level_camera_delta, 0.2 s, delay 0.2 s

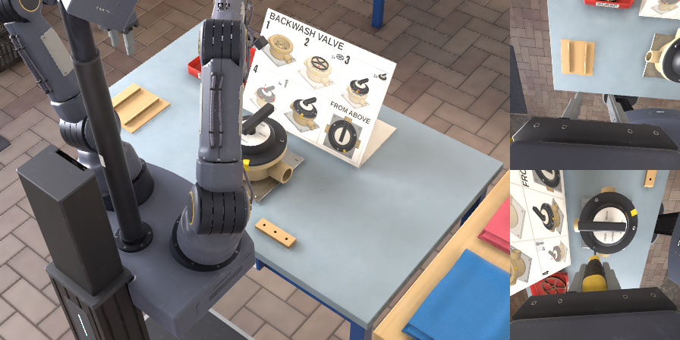R -111 1285 1538, 0 100 0, -55 0 -84, 29. L -408 1234 1618, 0 100 0, 76 0 -65, 46. Base. Camera 1540, -4 73 68, 100 5 0

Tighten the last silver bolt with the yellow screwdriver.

R500494498500425500471 L500500500500500500500 B500500500
